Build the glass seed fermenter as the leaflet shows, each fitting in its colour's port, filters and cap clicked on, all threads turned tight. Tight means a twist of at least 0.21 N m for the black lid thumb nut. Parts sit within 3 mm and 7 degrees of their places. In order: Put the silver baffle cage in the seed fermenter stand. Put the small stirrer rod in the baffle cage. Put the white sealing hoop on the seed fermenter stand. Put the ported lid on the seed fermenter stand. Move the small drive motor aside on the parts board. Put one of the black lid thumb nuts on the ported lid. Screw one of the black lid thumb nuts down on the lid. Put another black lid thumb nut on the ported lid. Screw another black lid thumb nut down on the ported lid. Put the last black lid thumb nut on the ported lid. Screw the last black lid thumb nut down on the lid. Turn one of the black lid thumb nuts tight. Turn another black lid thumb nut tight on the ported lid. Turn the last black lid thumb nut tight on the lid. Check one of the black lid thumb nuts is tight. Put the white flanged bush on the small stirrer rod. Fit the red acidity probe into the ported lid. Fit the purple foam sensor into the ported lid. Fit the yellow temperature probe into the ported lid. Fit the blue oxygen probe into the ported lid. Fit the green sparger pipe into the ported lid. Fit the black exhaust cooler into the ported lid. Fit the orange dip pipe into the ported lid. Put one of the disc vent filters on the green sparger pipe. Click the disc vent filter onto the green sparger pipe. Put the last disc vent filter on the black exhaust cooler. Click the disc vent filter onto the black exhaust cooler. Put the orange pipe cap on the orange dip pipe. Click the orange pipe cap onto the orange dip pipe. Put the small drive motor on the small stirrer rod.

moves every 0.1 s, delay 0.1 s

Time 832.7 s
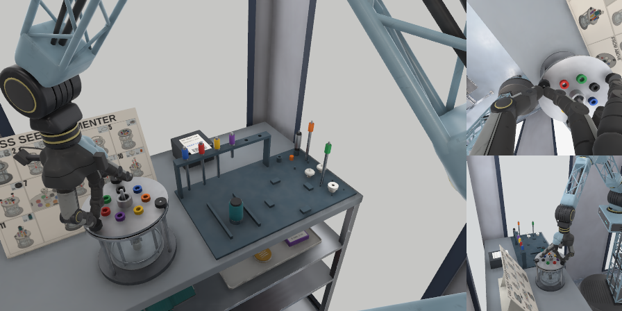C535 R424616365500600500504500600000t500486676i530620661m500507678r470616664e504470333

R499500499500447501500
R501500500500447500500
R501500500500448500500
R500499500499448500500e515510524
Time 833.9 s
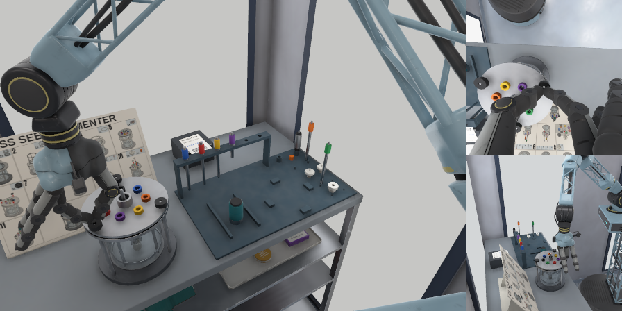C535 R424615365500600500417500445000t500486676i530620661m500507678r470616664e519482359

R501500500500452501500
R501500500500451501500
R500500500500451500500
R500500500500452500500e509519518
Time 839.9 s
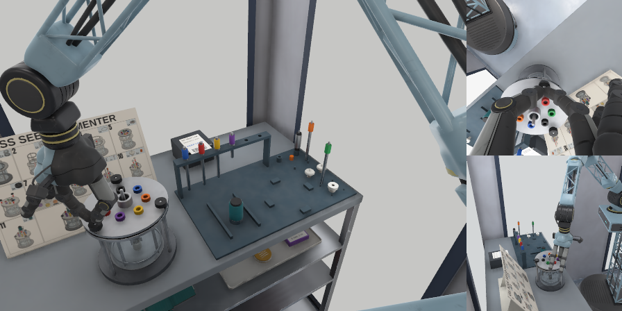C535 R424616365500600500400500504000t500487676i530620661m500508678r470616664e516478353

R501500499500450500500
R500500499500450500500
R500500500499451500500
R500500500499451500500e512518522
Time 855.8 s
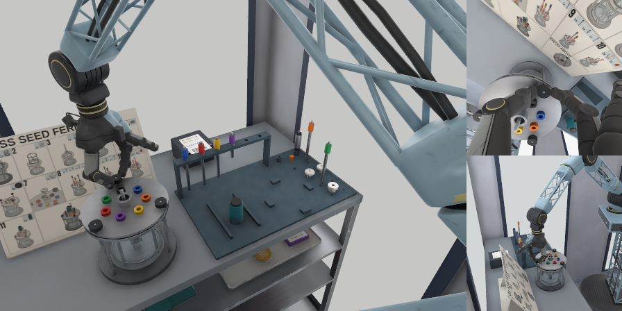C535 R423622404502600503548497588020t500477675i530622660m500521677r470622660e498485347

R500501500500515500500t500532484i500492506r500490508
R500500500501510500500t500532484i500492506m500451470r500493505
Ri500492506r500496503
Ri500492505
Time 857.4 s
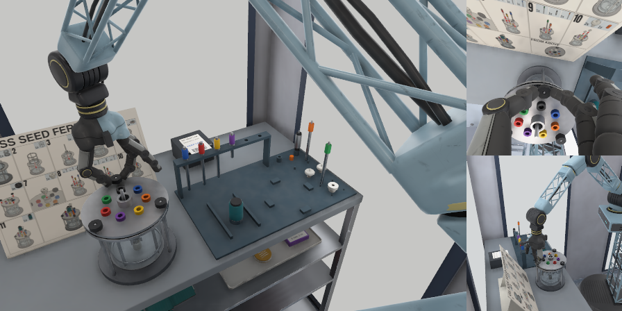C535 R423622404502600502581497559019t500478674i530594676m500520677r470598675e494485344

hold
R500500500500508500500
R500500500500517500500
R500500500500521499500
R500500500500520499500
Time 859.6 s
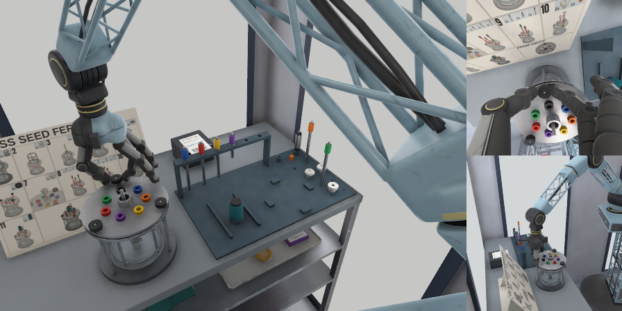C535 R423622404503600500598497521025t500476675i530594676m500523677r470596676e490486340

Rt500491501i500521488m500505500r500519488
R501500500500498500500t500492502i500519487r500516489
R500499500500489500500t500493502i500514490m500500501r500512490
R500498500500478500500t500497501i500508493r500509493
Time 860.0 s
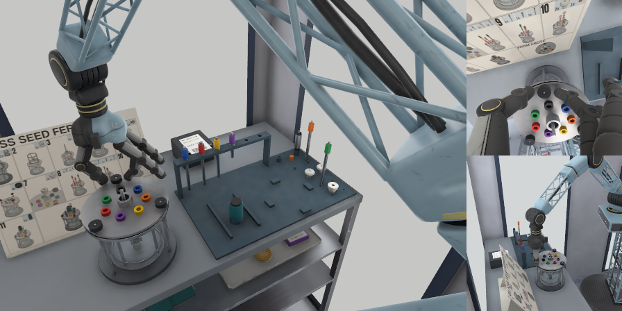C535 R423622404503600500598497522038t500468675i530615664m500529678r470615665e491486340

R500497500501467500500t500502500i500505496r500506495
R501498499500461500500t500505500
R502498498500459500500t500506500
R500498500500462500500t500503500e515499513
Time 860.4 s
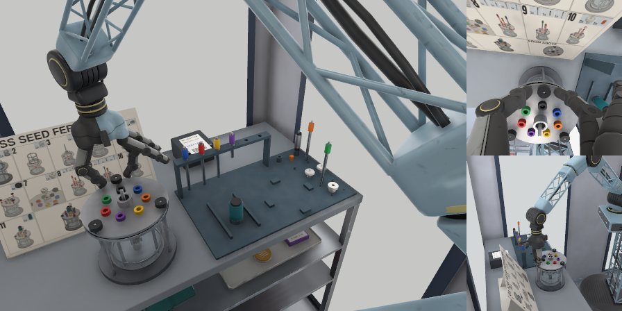C535 R423621404503600502576497565039t500467676i530625657m500529678r470624657e495485344

R500499500500470500500
R501499500500480500500
R501499500500488500500
R500499500500493500500
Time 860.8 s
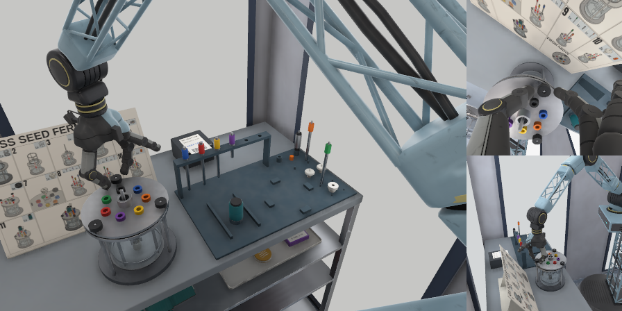C535 R423621404502600503548496588037t500469676i530625657m500529678r470625657e498485347

R500500500500495500500
hold
hold
hold
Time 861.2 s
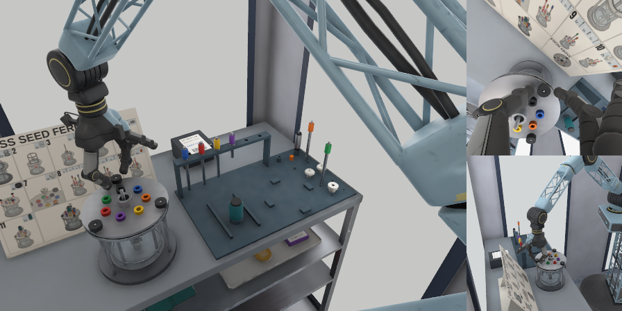C535 R423621404502600504540496591037t500469676i530625657m500529678r470625657e499485347

hold
R500501500t500504500m500496500
R500502500t500508500m500492500
R500502500t500511500m500489500
Rt500505499i500499501m500493498r500499501
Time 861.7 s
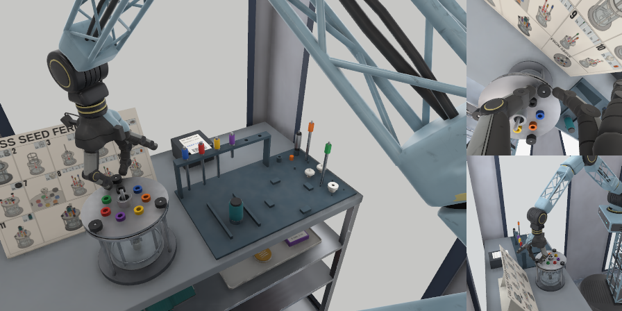C535 R423621404502600503541496591025t500474676i530625657m500523679r470625657e499485348

R500501500500506500500t500516494i500495504m500476490r500495505
R500502500500512500500t500527487i500493506m500459478r500493506
R500502500500515500500t500535481i500493506m500450468r500493506
R500501500500515500500t500534483i500492506m500451469r500492506
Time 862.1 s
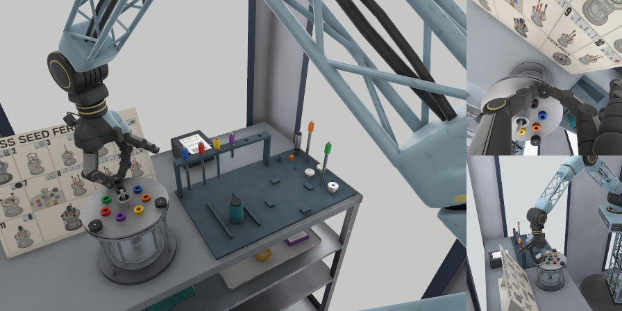C535 R423621404502600503550496586019t500478675i530620661m500520677r470620661e498485347

R500501500500510500500i500492506m500450469r500492506
Ri500492506r500492506
Ri500492505r500492505
Ri500492505r500492505
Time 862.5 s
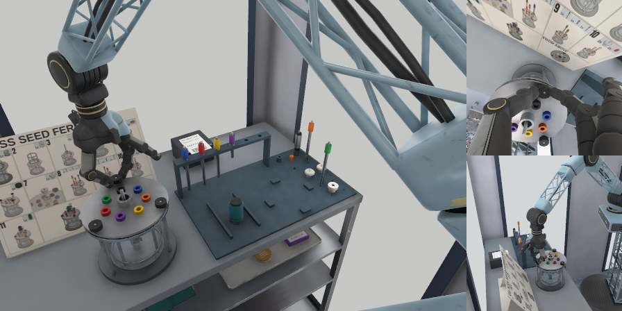C535 R423622404502600503560496580018t500478675i530610669m500520677r470610669e496486346

hold
Ri500493504r500494503
R501500500500502500500
R501500500500508500500i500495503r500495502
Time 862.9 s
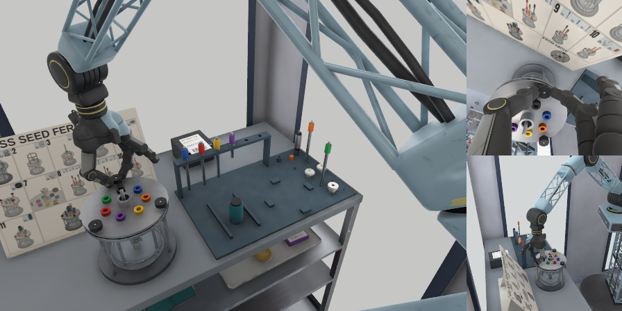C535 R423622404502600503560496580018t500478675i530603673m500520677r470603673e496486346

R501500500500516500500i500497502r500495502
R500500500500520500500i500498501r500495502
R500500500500520500500
R500500500500513500500
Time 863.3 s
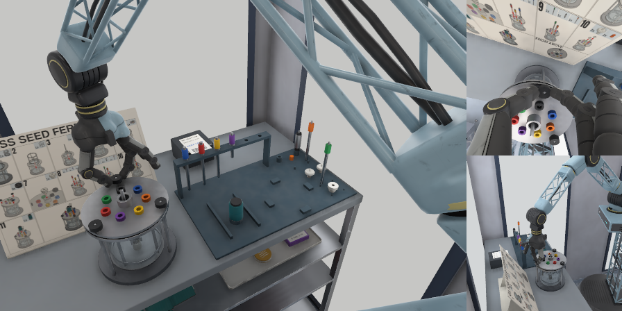C535 R423622404503600502578497563018t500478675i530598675m500520677r470596675e494486343

hold
hold
R501500500500508500500
R501500500500516500500
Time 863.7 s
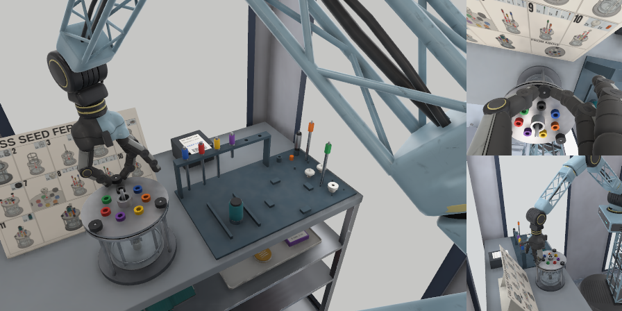C535 R423622404503600502583497556018t500478675i530598675m500520677r470596675e493486343

R501501500500521500500
R501500500500520500500
R501500500500513500500
hold
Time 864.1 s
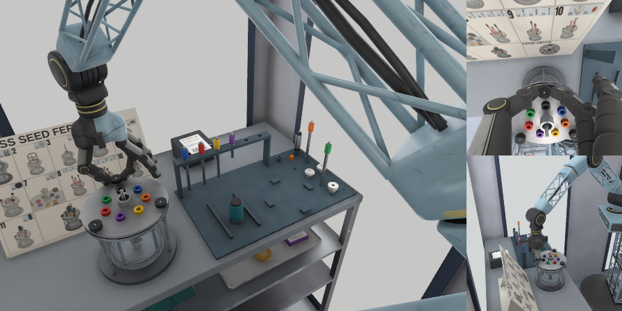C535 R423622404503600501594497535018t500478675i530598675m500520677r470596676e491486341

R501500500500501500500
hold
hold
R500500500500507500500
R500500500500513500500
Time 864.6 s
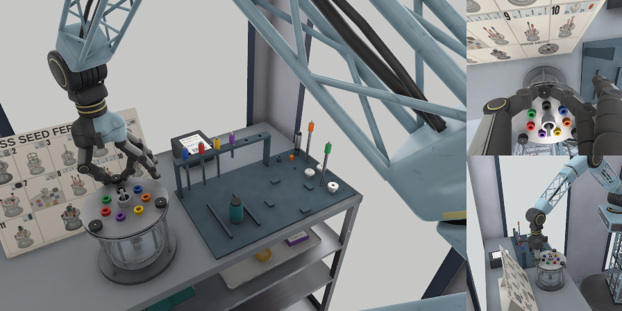C535 R423622404503600501594497533018t500478675i530598675m500520677r470596676e491486340

R501500500500511500500
hold
hold
Rt500525489i500499500m500460479r500499501
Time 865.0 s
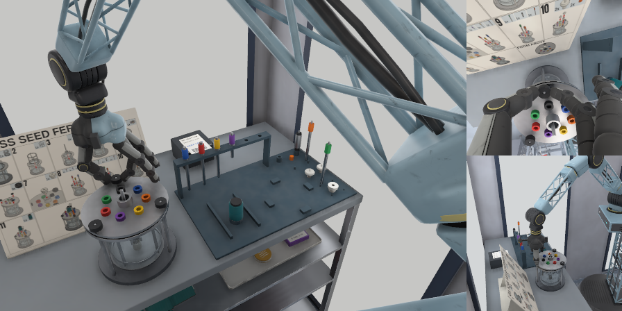C535 R423622404503600501598497521018t500478675i530598675m500520677r470596676e490486339

Rt500509497m500485495r500499500
Rt500499500i500501500m500500501r500501500
Ri500501500m500501500r500501500
R500501500
Rt500500499m500500499
Rt500498500m500502500r500499500
Rt500493500i500508495m500507500r500509495
Rt500491501i500514491m500508500r500516491
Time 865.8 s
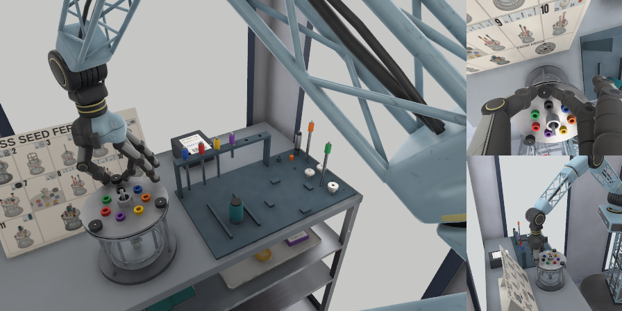C535 R423622404503600501598497521024t500476675i530599675m500523678r470596676e490486339

Rt500490501i500515490m500506500r500519489
Rt500491501i500516489m500502500r500516489
Rt500493501i500513490r500513490
R500500499500498500500t500497501i500510492r500510492
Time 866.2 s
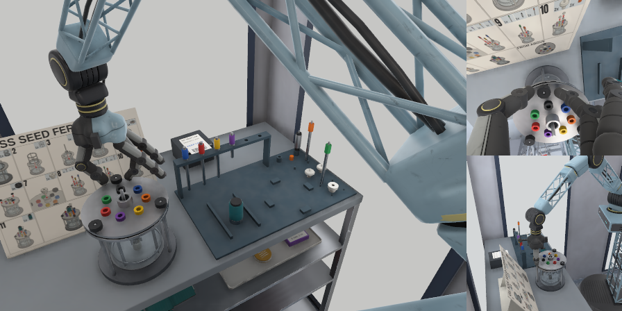C535 R423622404503600501598497521040t500467675i530616664m500530678r470616664e490486340

R500498500500489500500t500502500i500506495e505499505
R500496500500478500500t500504500
R501497500500467500500
R501498499500461500500
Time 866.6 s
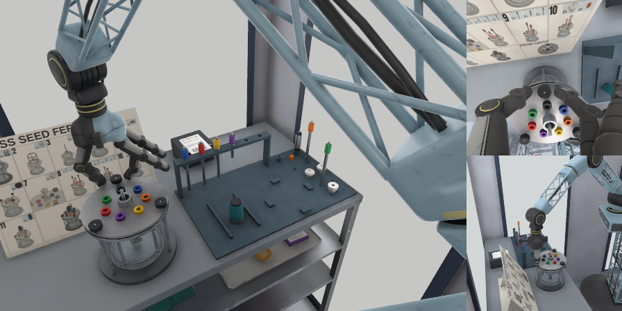C535 R423621404503600501594497535041t500465676i530624657m500529678r470624657e492486341

R500498500500459500500
R500498501500462501500
R500499500500471501500
R501499500500480500500
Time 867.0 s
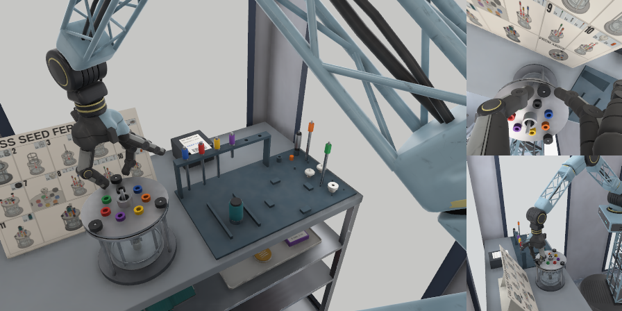C535 R423621404502600503557497582038t500468676i530624657m500529678r470624657e497485346

R500500499500488500500
R500500500500492500500
R501500500500496500500
R501499500500498500500
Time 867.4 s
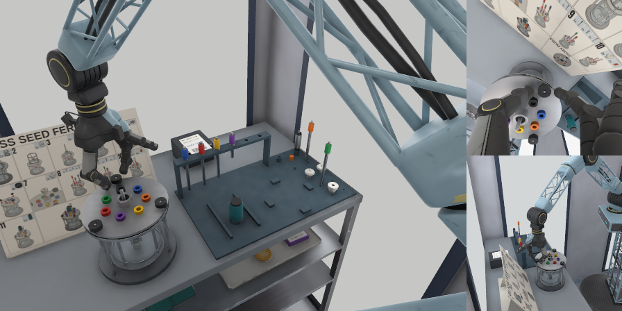C535 R423621404502600503542496590038t500468676i530624657m500529678r470624657e498485347

R500500500500499500500
hold
hold
hold
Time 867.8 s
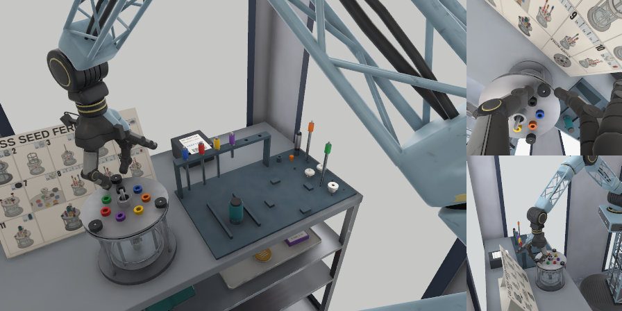C535 R423621404502600503540496591038t500468676i530624657m500529678r470624657e498485347

R500501500t500503500m500497500
R499502500t500507500m500494500
R499502500t500510500m500491500
R500501500500501500500t500504500m500497500
R501501500500506500500t500509497i500497502m500487496r500499501e501501502
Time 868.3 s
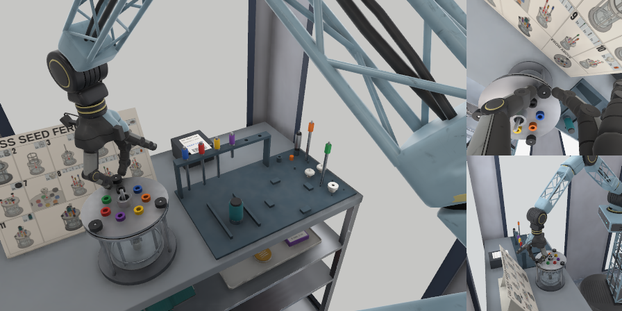C535 R423621404502600503540496591025t500475676i530624657m500523678r470624657e498485347

R501502500500512500500t500520492i500494505m500469486r500496504
R501502500500516500500t500532484i500493506m500453473r500492507
R500501499500515500500t500533483i500492506m500453471r500491507
R500500499500510500500t500533483i500492506m500452471r500492506
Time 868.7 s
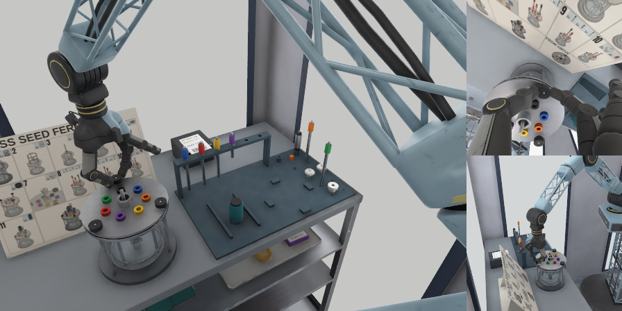C535 R423622404502600503557496582019t500478674i530618663m500520677r470618663e497486346

R500500500i500492506r500492506
Rt500532484i500492505r500492505
Ri500492505r500492505
Ri500492505r500493504
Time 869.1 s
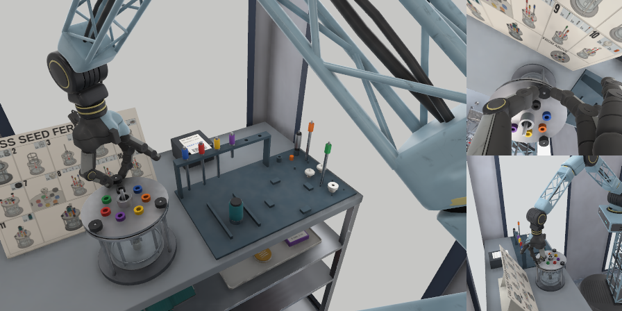C535 R423622404502600503560496580018t500478674i530607670m500520677r470608670e496486346

Ri500492505r500493504
R500500500500502500500i500492505r500493504
R500500500500508500500
R500500500500515500500i500497501r500496502
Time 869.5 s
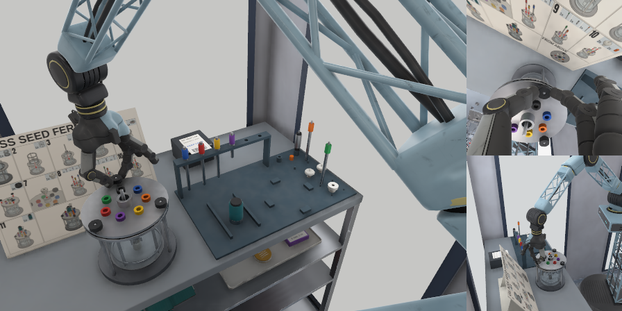C535 R423622404502600503561496579018t500478674i530600675m500520677r470601674e496486346

R500500500500512500500
hold
Ri500498501r500497501
hold
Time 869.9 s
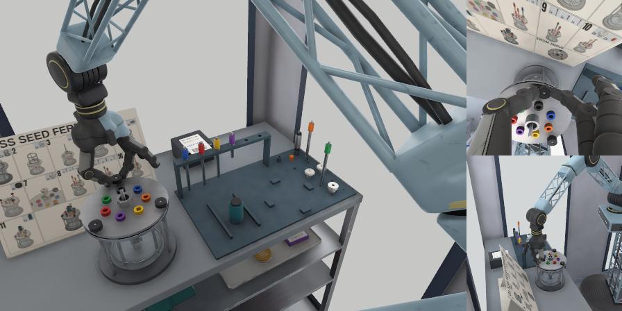C535 R423622404503600503571496571018t500478674i530597675m500520677r470597675e495486345

hold
R501500500500509500500i500498500r500498501
R501500500500516500500
R500500500500513500500
hold
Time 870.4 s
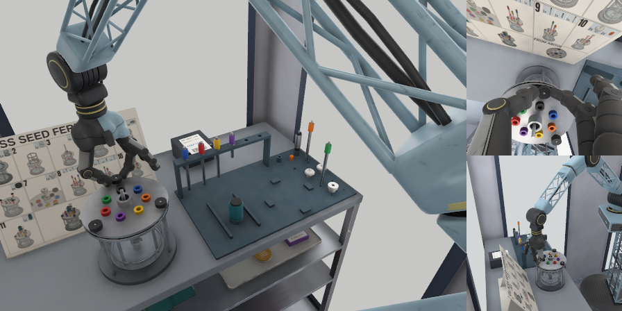C535 R423622404503600502578496563018t500478674i530594676m500520677r470595676e494486344

hold
R500500499500508500500
R500500499500517500500
R500500499500521500500
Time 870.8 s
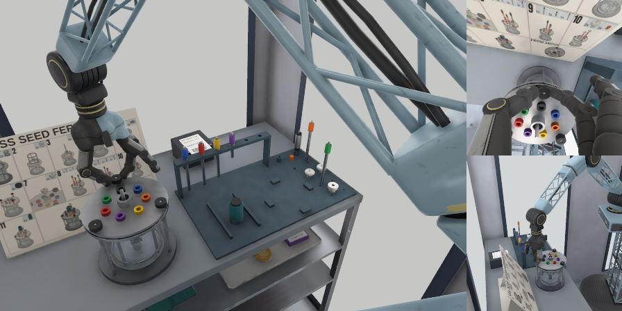C535 R423622404503600502582496556018t500478674i530594676m500520677r470594677e493486343

R500500499500520500500
R500500500500513500500
hold
hold
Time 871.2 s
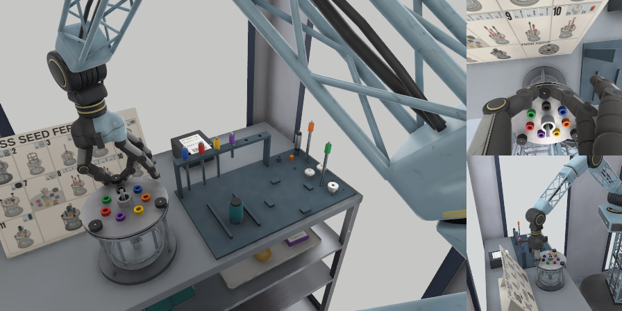C535 R423622404503600501594496533018t500478674i530594676m500520677r470594677e491486341

R500500499500507500500
R500500499500513500500
R500500499500511500500
hold
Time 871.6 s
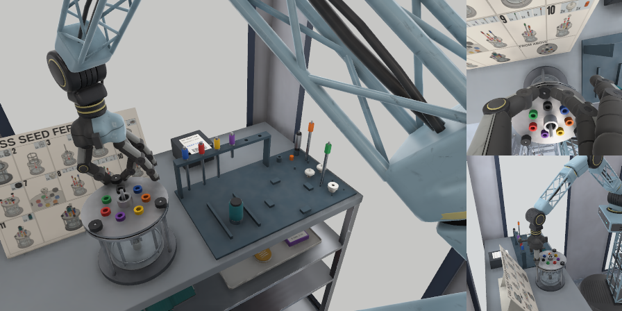C535 R423622404504600501597496523018t500479674i530594676m500520677r470594677e490486340

hold
Rt500524489m500461480
Rt500509497m500486495
Rt500499500m500499500
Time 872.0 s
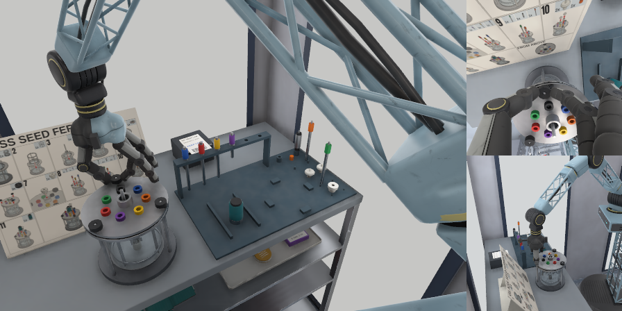C535 R423622404504600501598496522019t500478674i530594676m500521677r470594677e490486340

Rm500501500
Rt500499500
Rt500499500
Rt500497500i500502499m500502500r500502499
Rt500493501i500511495m500504500r500511494
Rt500491501i500516491m500506500r500517491
Rt500490501i500521488r500520488
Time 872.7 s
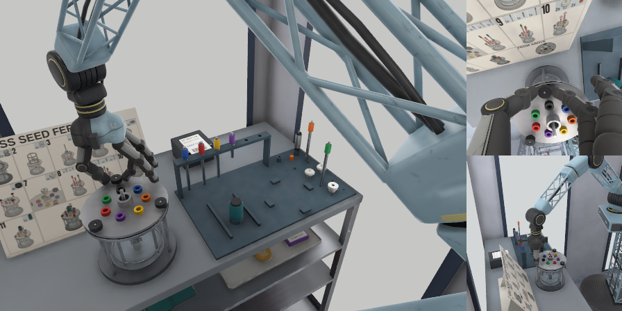C535 R423622404504600501598496521028t500474675i530600674m500526677r470600674e490486339

Rt500491501i500519487m500502500r500516489
Rt500493501i500514490r500513490
R500500500500499500500t500497501i500508493r500510492
R501498500500490500500t500502501i500505496m500500501
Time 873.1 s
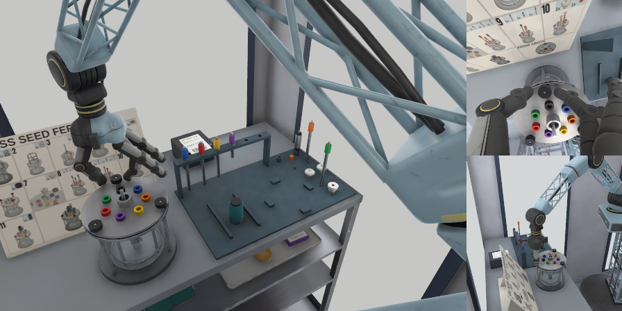C535 R423622404504600501598496521040t500466675i530620661m500529677r470618663e490486339

R501497500500478500500
R501497501500467500500t500504500
R501498499499460500500r500501499e515498513
R501498499500459501500
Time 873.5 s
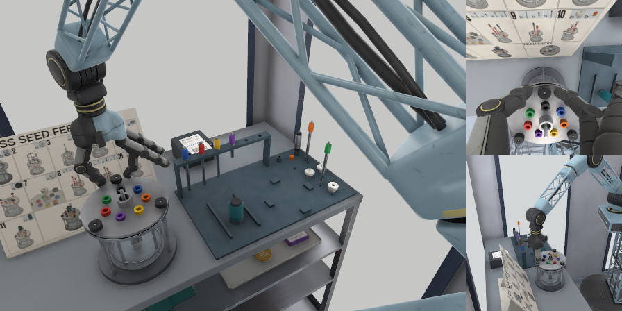C535 R423621404503600502585496553039t500467676i530625657m500529678r470624658e493485343

R500499500500462501500
R500499500500471500500
R500499500500480500500
R500499500500488500500
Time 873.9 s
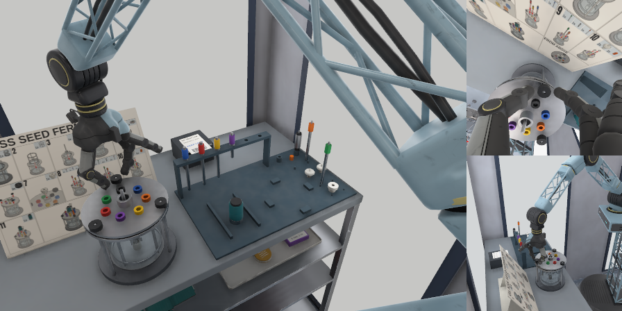C535 R423621404502600503551496586037t500469676i530625657m500529678r470625657e498485346

R501499500500492500500
R501500500500495500500
hold
R500500500
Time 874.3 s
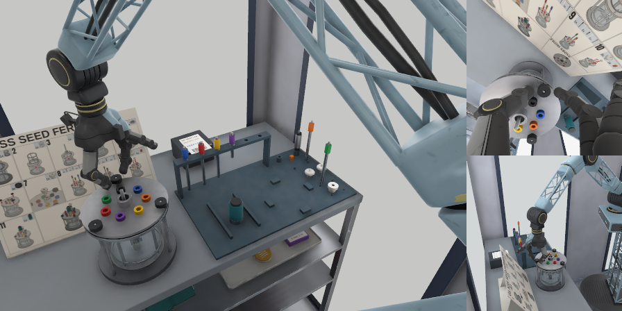C535 R423620404502600503541496591037t500469676i530625657m500529678r470625657e498485347

hold
hold
R500501500t500504500m500496500
R501502500t500507500m500492500
R501502499t500510500m500489500
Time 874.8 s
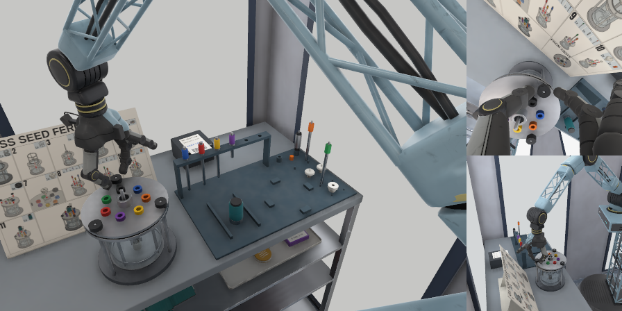C535 R423621404502600503541496591032t500471676i530625657m500526678r470625657e498485347

Rt500505500m500494500
R500501500500506500500t500505500m500498500
R500502500500512500500t500507497i500499501m500488495r500499501
R500502500500516500500t500520492i500496504m500468485r500494505
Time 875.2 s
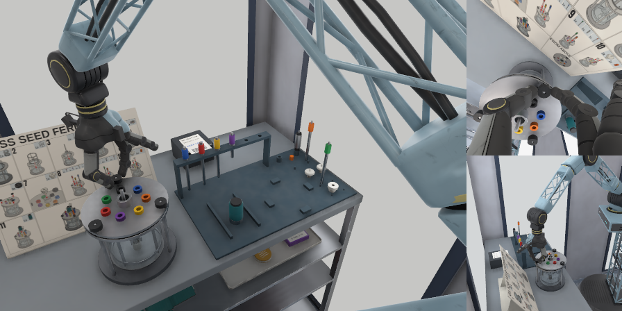C535 R423621404502600503548496588022t500476676i530625657m500522679r470625657e497485346

R500502500500515500500t500531484i500493506m500451471r500493506
R500501500500510500500t500534482i500491507m500448467r500493506
Ri500490508r500492506
Ri500493505r500492506
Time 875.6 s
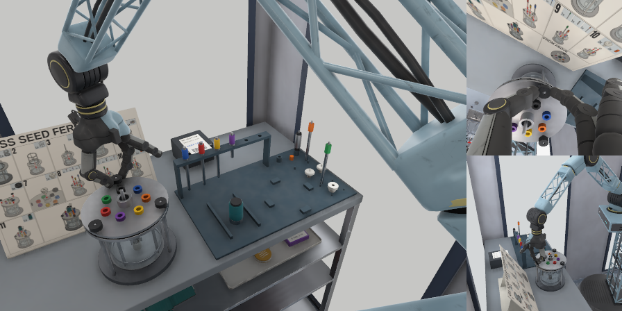C535 R423622404502600503560497580018t500479675i530612667m500520678r470617664e496485345

Ri500497502r500492506
Ri500498501r500492505
Ri500497502r500492505
R501500500500502500500i500496503r500493504
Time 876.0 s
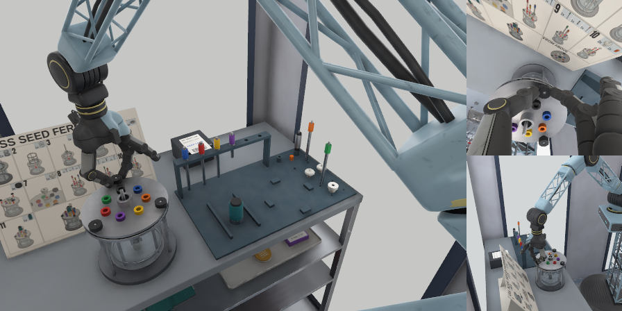C535 R423622404502600503559496580018t500479675i530609670m500520678r470607670e496485345

R501500500500509500500i500495503r500493504
R500500500500515500500i500498501r500494503e498501499
R500500500500513500500i500501499r500495502
Ri500499500r500496502
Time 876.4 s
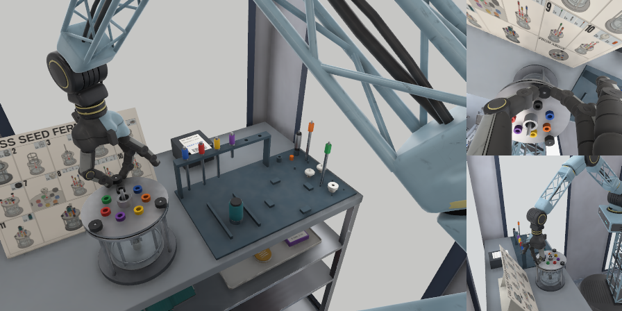C535 R423622404502600503569496572018t500479675i530604672m500520678r470600674e495485345

Ri500497501r500496502
hold
Ri500495502r500497501
Ri500495503
R501500500500502500500i500494503
